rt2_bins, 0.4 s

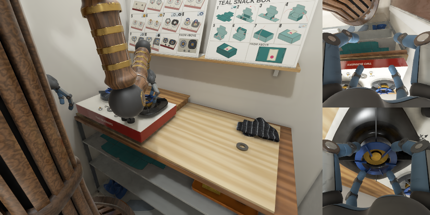R 493 -267 965, 12 5 -99, 45 89 9, 102, tips 0 -65 178, 64 -1 178, 0 57 178, -57 -1 178. L 269 139 983, 12 -8 -99, -22 97 -10, 120, tips 0 70 179, 69 0 179, 0 -69 179, -69 0 179. Base. Camera -374 -473 1362, 88 11 -47, 12 -99 -1

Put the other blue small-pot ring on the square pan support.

0 128 128 124 128 128 128 141 128 122 129 136 129 130 128 134 130 123 128 130 128 128 128 128 128 128 99 128 128 128 128 128 128 128 128 128 128 128 128 128 128 128
